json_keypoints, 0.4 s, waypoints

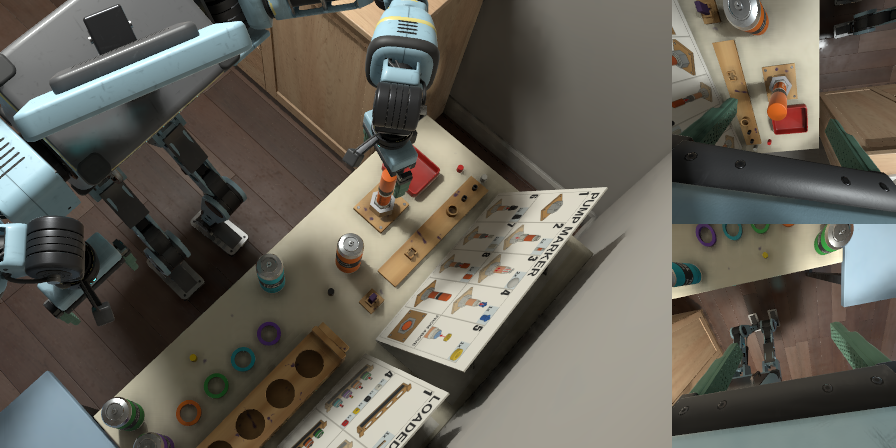R 333 -275 280, 0 0 -100, 0 -100 0, 110. L 502 228 205, 1 0 -100, -93 38 -1, 110. Base. Camera 765 -255 1328, -21 28 -94, 74 67 3
{"right": {"points": [333.0, -275.3, 400.4, 332.9, -210.4, 280.4, 332.9, -340.4, 280.4]}, "left": {"points": [501.2, 228.2, 325.5, 442.2, 252.6, 204.8, 562.5, 203.3, 206.1]}, "base": [0.0, 0.0, 0.000]}

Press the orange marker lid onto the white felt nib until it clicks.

{"right": {"points": [332.7, -275.5, 400.8, 332.8, -210.5, 280.8, 332.8, -340.5, 280.8]}, "left": {"points": [474.5, 213.2, 344.0, 414.8, 237.4, 223.6, 535.0, 188.0, 224.3]}, "base": [-0.1, 0.0, 0.000]}
